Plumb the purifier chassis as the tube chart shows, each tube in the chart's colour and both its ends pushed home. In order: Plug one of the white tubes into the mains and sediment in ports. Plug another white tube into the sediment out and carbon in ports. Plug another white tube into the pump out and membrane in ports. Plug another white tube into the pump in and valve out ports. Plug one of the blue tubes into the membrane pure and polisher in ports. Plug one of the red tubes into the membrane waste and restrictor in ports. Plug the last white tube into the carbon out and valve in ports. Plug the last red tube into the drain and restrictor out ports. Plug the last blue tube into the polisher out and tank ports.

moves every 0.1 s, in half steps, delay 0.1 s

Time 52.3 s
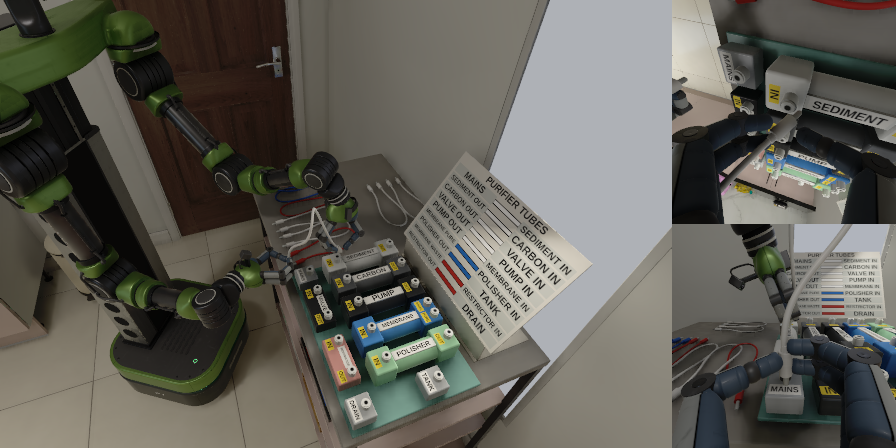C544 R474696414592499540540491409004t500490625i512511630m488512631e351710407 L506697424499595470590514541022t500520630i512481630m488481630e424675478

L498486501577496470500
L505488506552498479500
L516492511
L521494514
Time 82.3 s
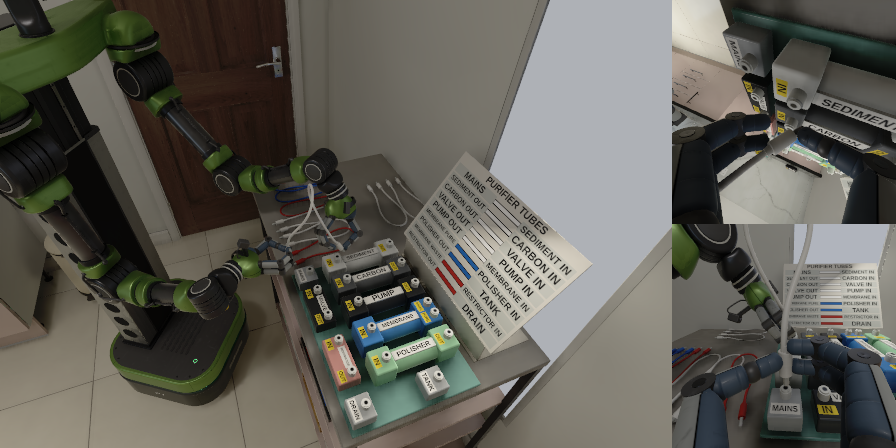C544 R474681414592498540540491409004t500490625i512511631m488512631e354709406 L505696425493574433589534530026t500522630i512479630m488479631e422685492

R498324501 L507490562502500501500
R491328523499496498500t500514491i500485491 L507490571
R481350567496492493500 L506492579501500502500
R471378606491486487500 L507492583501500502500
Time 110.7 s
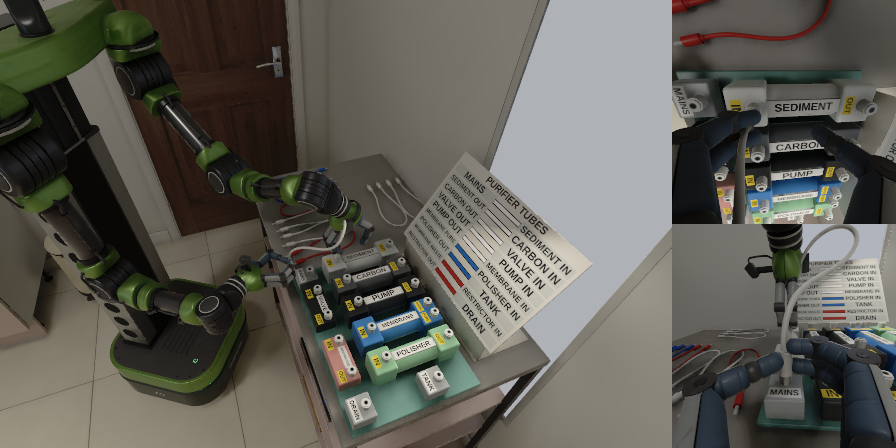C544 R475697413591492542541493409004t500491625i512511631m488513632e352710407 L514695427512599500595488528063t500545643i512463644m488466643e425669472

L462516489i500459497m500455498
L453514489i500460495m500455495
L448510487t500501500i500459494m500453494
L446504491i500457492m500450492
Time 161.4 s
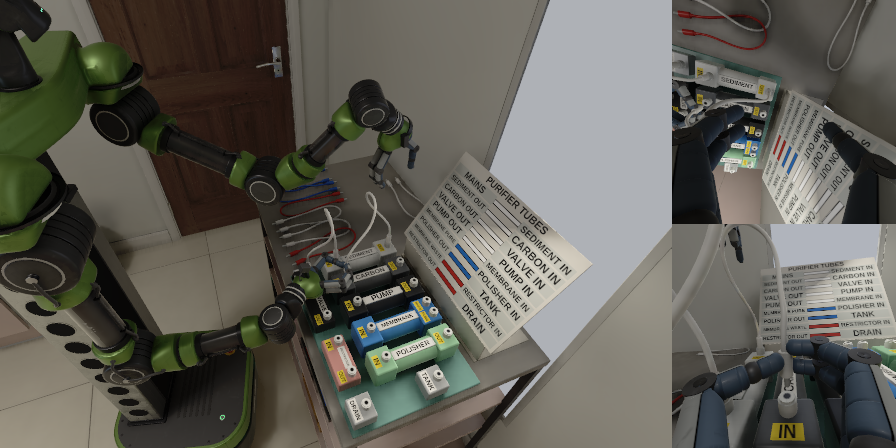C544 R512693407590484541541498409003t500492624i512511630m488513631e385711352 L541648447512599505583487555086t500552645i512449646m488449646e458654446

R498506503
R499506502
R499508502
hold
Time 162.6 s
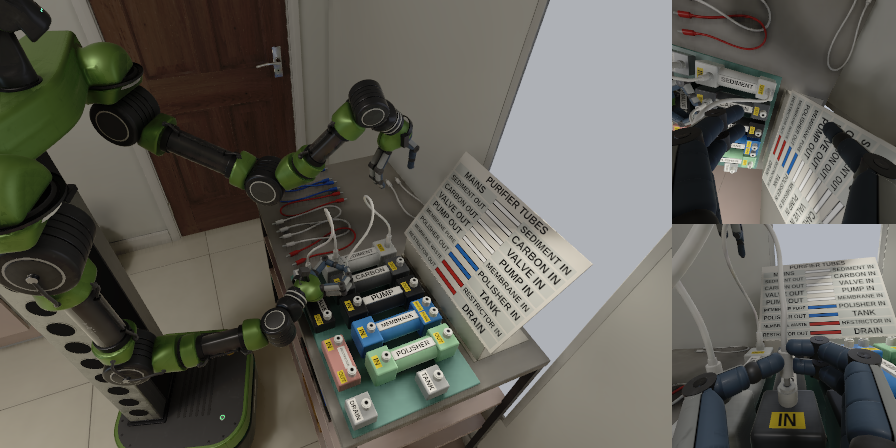C544 R512696408589482541541497409003t500492624i512511630m488513631e384711352 L541648447512599505583487555086t500552645i512449646m488449646e458654446

R499508502
R497516500
R497522500
R497524500
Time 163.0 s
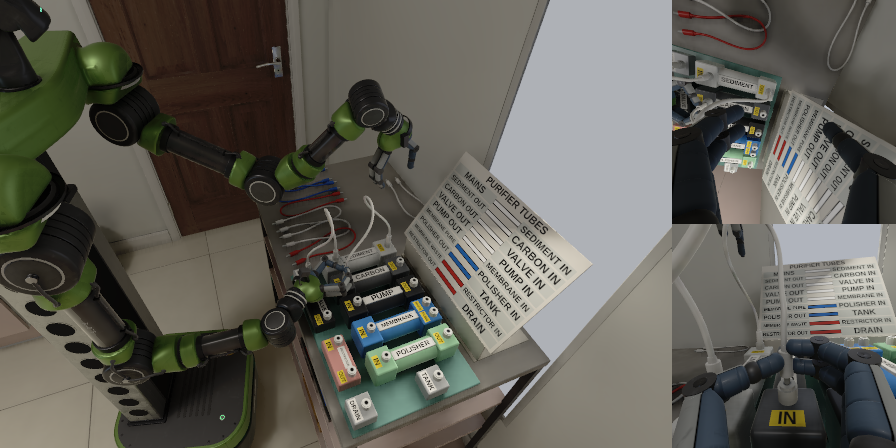C544 R512697408589482541541496409003t500492624i512511630m488513631e385711352 L541648447512599505583487555086t500552645i512449646m488449646e458654446

R497526500
R497528500
R498534499
R498538499499500502500
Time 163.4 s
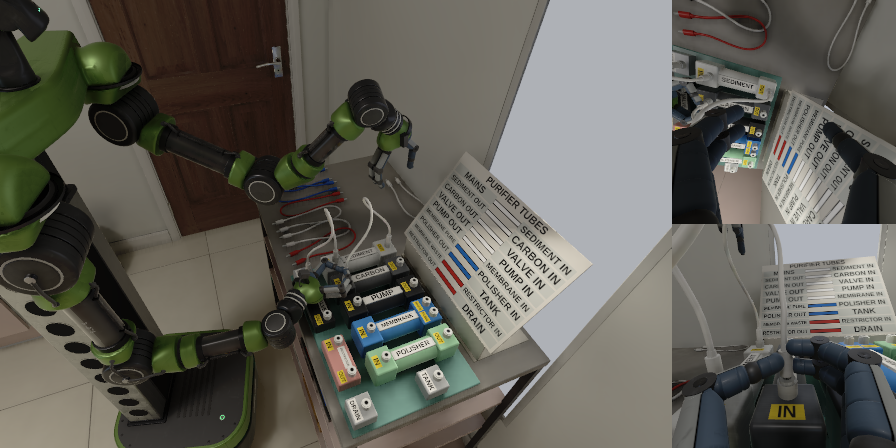C544 R512699408589481541541496409003t500491624i512511630m488513632e385711352 L541647447512599505583487555086t500552645i512449646m488449646e458654446

R498538499
R497530500
hold
R497530500
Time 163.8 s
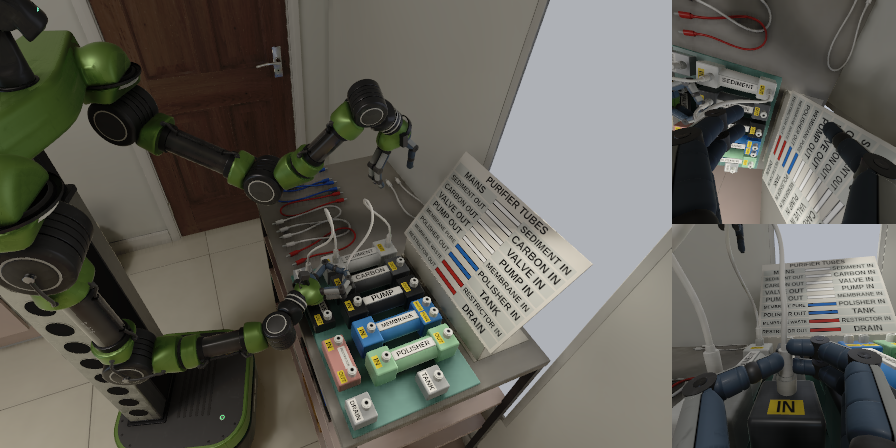C544 R512700407589481541541496409003t500491624i512511630m488513632e385711352 L541648447512599505583487555086t500552645i512449646m488449646e458654446

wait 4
R496522502t500515489i500483489m500482487
R496512502500500500500t500505497i500493495m500491493
R496506502t500492504i500505500m500504498
R496500502t500487505i500510500m500508499
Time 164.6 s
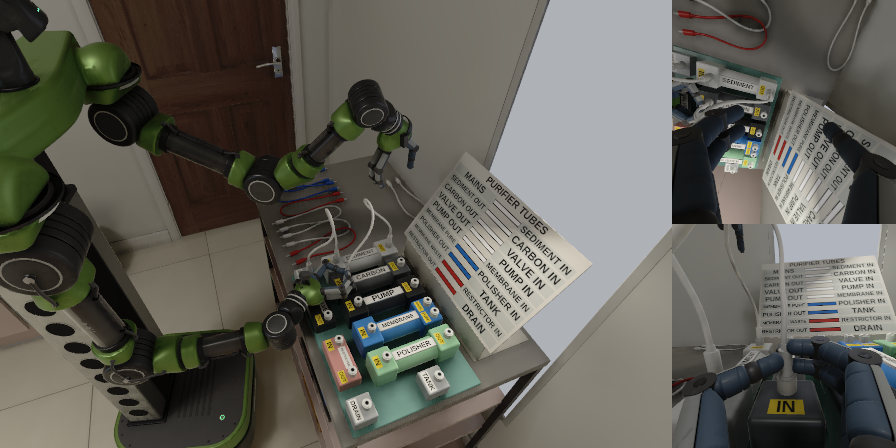C544 R512700407589481541541495409006t500490625i512512630m488514631e385711352 L541648447512599505583487555086t500552645i512449646m488449646e458654446

R497498500t500485505i500511500m500508499
R494494498t500491503i500509500
R479492492500500497500t500497501i500503500m500502500
R460494484
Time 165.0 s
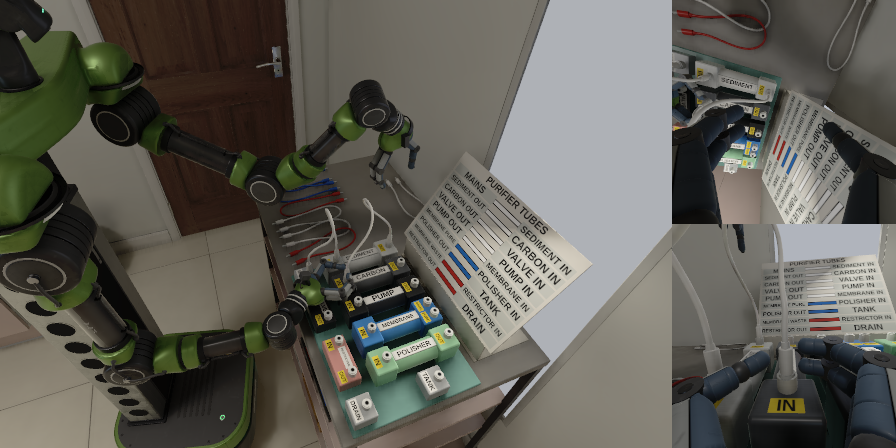C544 R512700407589481541541496409028t500477630i512523630m488522630e384711352 L541648447512599505583487555086t500552645i512449646m488449646e458654446

R436488473t500501500i500498500
R420472464
R424442466
R439414472
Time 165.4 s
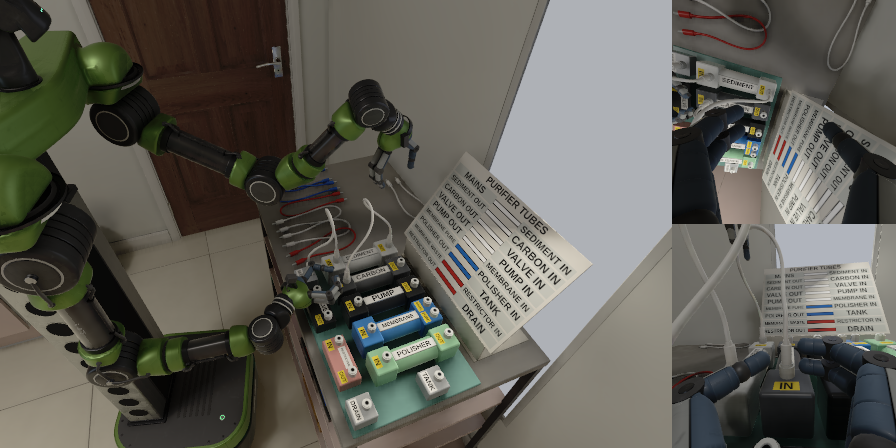C544 R501696402589481541541495409026t500478630i512521630m488522630e373710350 L541648447512599505583487555086t500552645i512449646m488449646e458654446

R460402484
R475406490
R485424494
R488442496
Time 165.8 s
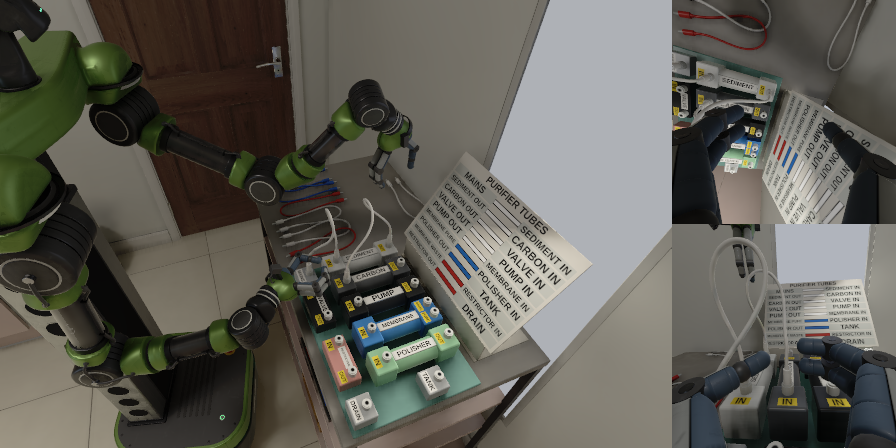C544 R496682400589481541541495409026t500478630i512521630m488522630e370710350 L541648447512599505583487555086t500552645i512449646m488449646e458654446

R492464497
hold
hold
hold
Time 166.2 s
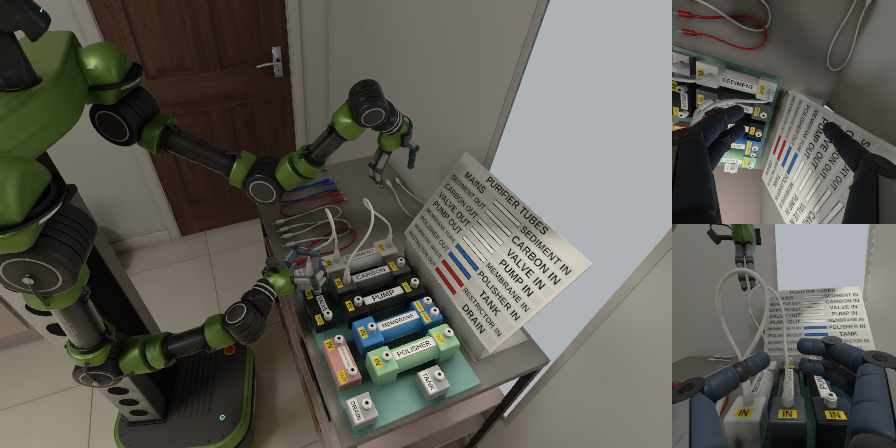C544 R496678400589481541541495409026t500478630i512521630m488522630e370710350 L541648447512599505583487555086t500552645i512449646m488449646e458654446

hold
R499480502 L497494500t500495500i500505500m500505500
R499458502498500499500 L497488500t500488494i500513493m500512493
R503432500490500493500 L497478500t500488492i500513491m500512491
R508418496477498484500 L497470500t500486486i500514486m500514486
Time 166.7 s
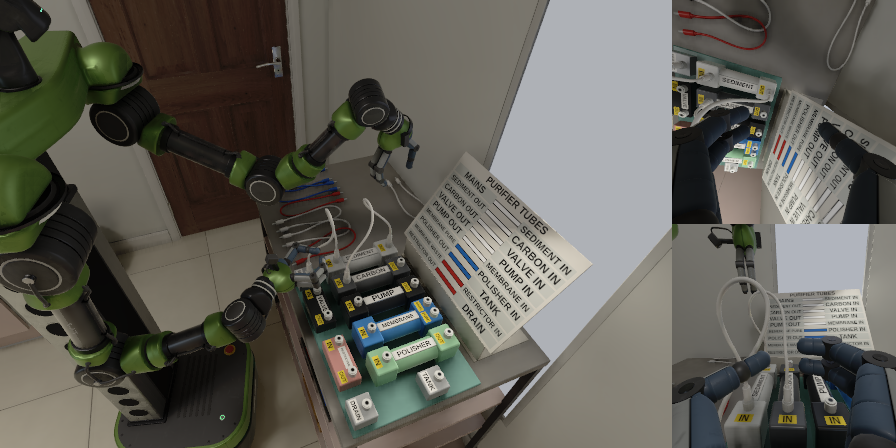C544 R496673400589480541541494409026t500478630i512521630m488522630e372710350 L541646447512599505583487555064t500542641i512461641m488461641e459653446

R517424490456498469500 L499462502t500488489i500512490m500512490
R526440484438496459500 L499456502t500489493i500511494m500511494
R531456480426498453500 L491462503494500498500t500490497i500509498m500509498
R532464476421498449500 L478476504486500500500t500494499
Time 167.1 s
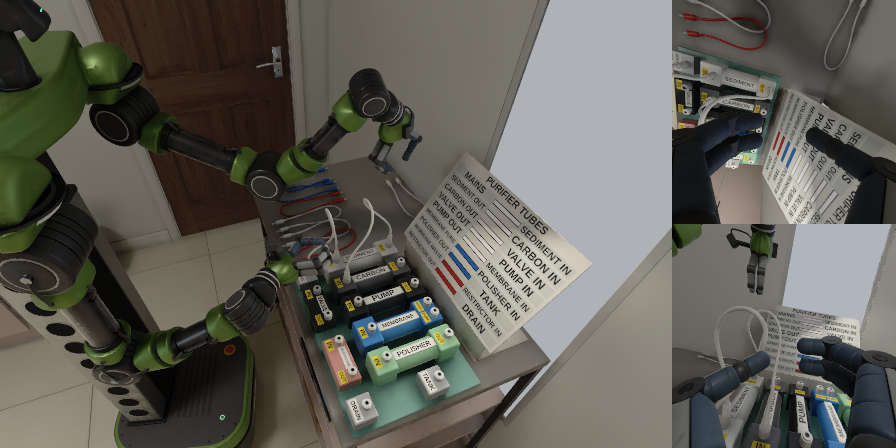C544 R499662398584476549538461416026t500478630i512521630m488522630e384711352 L541640447512599504583487555036t500528630i512475631m488474631e460649446

R531468473419498448500 L467502506480498501500t500495500i500504500m500505500
R528468471417498447500 L460528509477498501500t500494497i500505498m500505498
R529470469417498447500 L457550509476498503500t500498500i500502500m500501500
R527472468417498447500 L457560509476500503500
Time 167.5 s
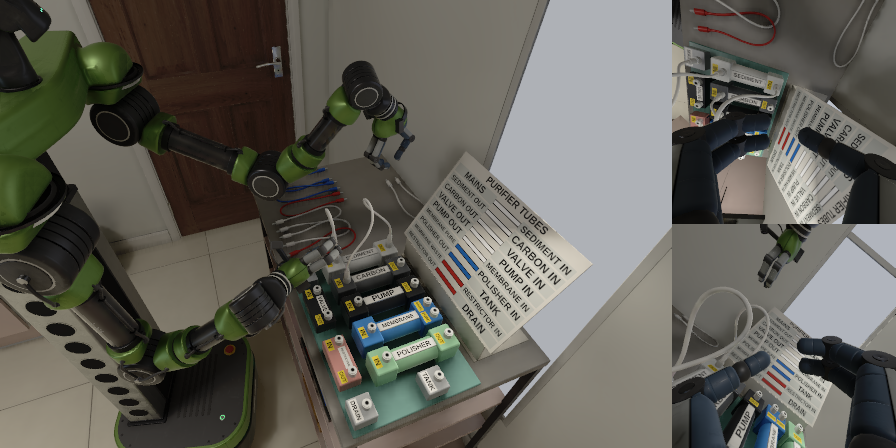C544 R504658394577477560521421443026t500478630i512521630m488522630e397710352 L536643447512599493582494556024t500521628i512480630m488480630e459654449

R528472466417496447500 L457564509476500503500
R527472465416496449500 L458566507476500503500
R525472464418496450500 L457566509478498504500
R526472462417496452500 L458566507479498502500
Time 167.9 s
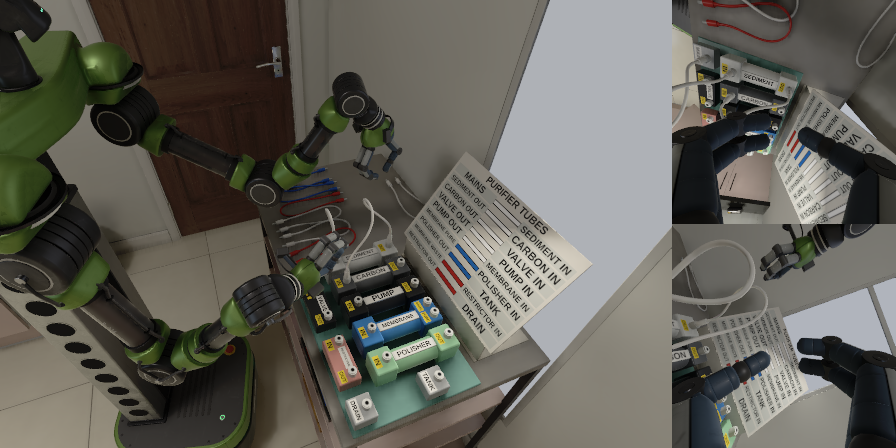C544 R509654389570486570496401484026t500478630i512521630m488522630e410707350 L530653448511598481582502557026t500522630i512479631m488479631e454665454

R526472462417496452500 L458566507479498502500
R526470462414496452500 L457568506479500502500
R525470461414496452500 L457568506479500502500
R525468461414496455500 L457568506482500502500
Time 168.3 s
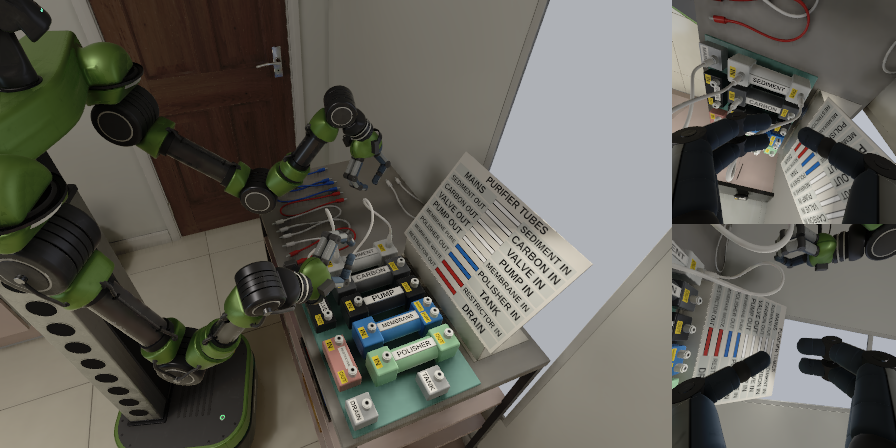C544 R512650384566499575473406523026t500478630i512521630m488522630e419704349 L524663449510595471582508557026t500522630i512479631m488479631e449672457

R523468460414496455500 L457566506482498502500
R523466460413496457500 L458566507482498502500
R522466462412496458500 L458566507481498503500
R522466462411496460500 L458566507481498503500
